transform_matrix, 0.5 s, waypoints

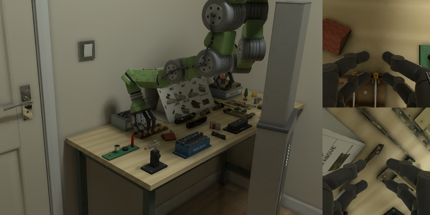R 283 -542 136, 0 0 -100, -89 -46 0, 29, tips 18 -22 146, 18 23 147, -18 22 147, -18 -22 147. L 436 86 46, -41 11 -90, 27 96 0, 18, tips 18 16 147, 18 -18 146, -18 -17 147, -18 17 147. Base. Camera -281 1338 658, 43 -84 -33, -88 -47 3
right matrix: 0.463 -0.886 0.004 0.283 -0.886 -0.463 -0.002 -0.542 0.004 -0.003 -1.000 0.136; gripper: 0.029; thumb: 0.018 -0.022 0.146; index: 0.018 0.023 0.147; middle: -0.018 0.022 0.147; ring: -0.018 -0.022 0.147
left matrix: -0.871 0.266 -0.412 0.436 0.242 0.964 0.112 0.086 0.427 -0.002 -0.904 0.046; gripper: 0.018; thumb: 0.018 0.016 0.147; index: 0.018 -0.018 0.146; middle: -0.018 -0.017 0.147; ring: -0.018 0.017 0.147
base: 0.000 0.000 0.000

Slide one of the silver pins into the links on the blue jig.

right matrix: 0.463 -0.886 0.004 0.283 -0.886 -0.463 -0.002 -0.542 0.004 -0.002 -1.000 0.136; thumb: 0.018 -0.023 0.146; middle: -0.018 0.023 0.147
left matrix: -0.873 0.266 -0.408 0.436 0.242 0.964 0.111 0.085 0.423 -0.002 -0.906 0.032; gripper: 0.000; thumb: 0.018 0.004 0.147; index: 0.018 -0.009 0.146; middle: -0.018 -0.007 0.147; ring: -0.018 0.007 0.147
